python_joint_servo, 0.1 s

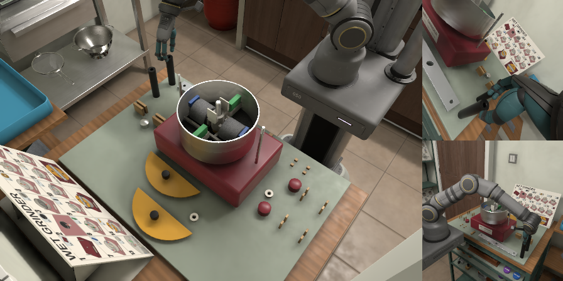R joints 59 46 -16 74 53 69 -110, 328 -428 141, 0 0 -100, 97 26 0, 35, tips 12 16 104, 20 63 105, 5 63 105. Torso joints 570. Base. Camera 883 211 828, -45 -38 -81, -64 76 0
arm.servo_j([1.038, 0.808, -0.286, 1.292, 0.932, 1.201, -1.913])
arm.gripper.move(0.035)
arm.move_thumb(0.012, 0.016, 0.104)
arm.move_index(0.020, 0.063, 0.105)
arm.move_middle(0.005, 0.063, 0.105)
torso.move(0.570)
base.move(0.000, 0.000, 0.000)

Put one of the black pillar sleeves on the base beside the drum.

arm.servo_j([1.042, 0.834, -0.276, 1.307, 0.943, 1.170, -1.938])
arm.move_thumb(0.013, 0.016, 0.104)
